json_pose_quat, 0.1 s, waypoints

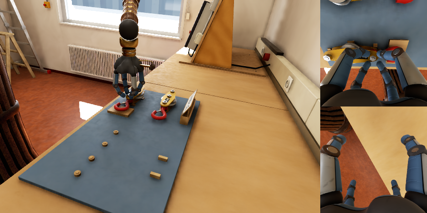R 353 -670 1252, 1 -1 -100, 17 -99 1, 195, tips 0 -110 179, 109 0 179, 0 109 179, -109 0 179. L 530 215 1029, 1 0 -100, 60 -80 1, 33, tips 0 27 179, 28 0 179, 0 -26 178, -27 0 179. Base. Camera 771 -603 1416, -9 88 -47, 99 15 8
{"right": {"position": [0.353, -0.670, 1.252], "rotation": [0.003, 0.996, 0.086, 0.004], "gripper": 0.195, "thumb": [0.000, -0.110, 0.179], "index": [0.109, 0.000, 0.179], "middle": [0.000, 0.109, 0.179], "ring": [-0.109, 0.000, 0.179]}, "left": {"position": [0.530, 0.215, 1.029], "rotation": [0.003, 0.949, 0.315, 0.005], "gripper": 0.033, "thumb": [0.000, 0.027, 0.179], "index": [0.028, 0.000, 0.179], "middle": [0.000, -0.026, 0.178], "ring": [-0.027, 0.000, 0.179]}, "base": [0.000, 0.000, 0.000]}

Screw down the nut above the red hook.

{"right": {"position": [0.353, -0.669, 1.253]}, "left": {"position": [0.530, 0.216, 1.028], "rotation": [0.004, 0.947, 0.322, 0.004], "gripper": 0.025, "thumb": [0.000, 0.021, 0.179], "index": [0.024, 0.000, 0.179], "middle": [0.000, -0.023, 0.179], "ring": [-0.021, 0.000, 0.179]}, "base": [0.000, 0.001, 0.000]}
